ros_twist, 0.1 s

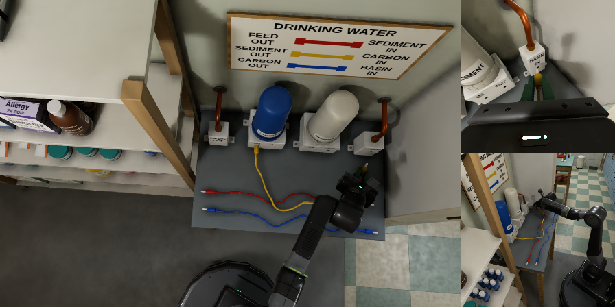R 730 -71 142, 80 -8 -60, -9 -100 0, 15. Base. Camera 339 200 1295, 20 11 -97, 48 -87 0

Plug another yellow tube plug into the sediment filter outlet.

twist: {linear: {x: -0.039, y: 0.141, z: -0.096}, angular: {x: -0.04, y: 0.01, z: 0.71}}
gripper: {position: 0.000}
cmd_vel: {linear: {x: 0.000, y: 0.000}, angular: {z: 0.00}}
